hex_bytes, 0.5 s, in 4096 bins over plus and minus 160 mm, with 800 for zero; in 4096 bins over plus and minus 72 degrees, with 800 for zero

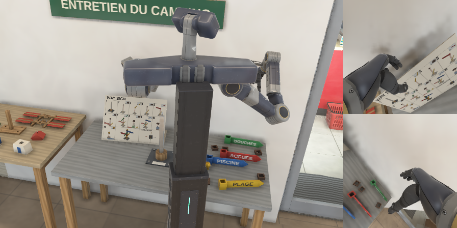R 506 727 1691, 0 100 0, -13 0 99, 96, tips 15 -12 123, 21 106 124, 4 106 125, -13 107 122, -28 104 102. L -211 891 1916, -4 99 -17, -23 -17 -96, 56, tips 15 -12 125, 24 -82 125, 6 -83 125, -10 -40 65, -22 -39 59. Base. Camera 1938, 1 48 88, 100 -3 0

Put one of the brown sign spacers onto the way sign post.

80080080080080080000080080080080080080080080080080080080080080080080481373A8008008006AA80080080080080080080080080080080080080C8017FA800800800
